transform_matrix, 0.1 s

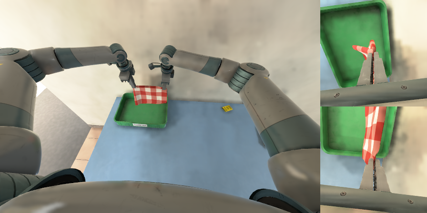R 690 29 272, 21 6 -98, 98 0 21, 3. L 689 244 271, 21 -6 -98, 98 0 21, 4. Base. Head 5 52. Camera 132 8 779, 61 5 -79, 9 -100 0
right matrix: -0.012 0.978 0.210 0.690 0.998 0.000 0.057 0.029 0.056 0.210 -0.976 0.272; gripper: 0.003
left matrix: 0.010 0.978 0.206 0.689 0.998 0.002 -0.057 0.244 -0.056 0.206 -0.977 0.271; gripper: 0.004
base: 0.000 0.000 0.000
head: 0.089 0.909

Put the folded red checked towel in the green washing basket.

right matrix: -0.013 0.974 0.226 0.699 0.998 0.000 0.058 0.039 0.057 0.226 -0.972 0.269; gripper: 0.000
left matrix: 0.011 0.975 0.222 0.697 0.998 0.002 -0.056 0.255 -0.055 0.222 -0.973 0.270; gripper: 0.000
